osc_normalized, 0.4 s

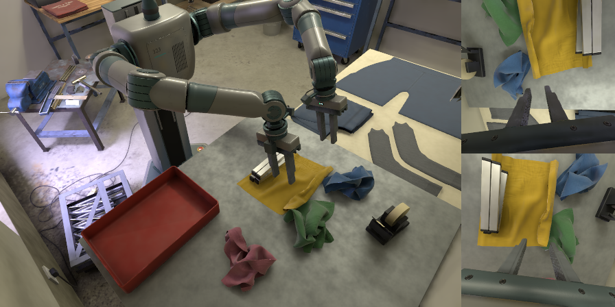R 802 -77 132, 25 0 -97, 97 1 25, 53. L 810 166 135, 28 0 -96, -96 -1 -28, 32. Base. Camera 1134 -585 887, -51 45 -73, 70 71 -5

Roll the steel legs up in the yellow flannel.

[-0.308, 0.167, -0.048, -0.004, 0.161, 0.001, 0.02, -0.285, 0.141, -0.034, -0.003, 0.140, -0.003, 0.50, 0.000, 0.000, 0.000]
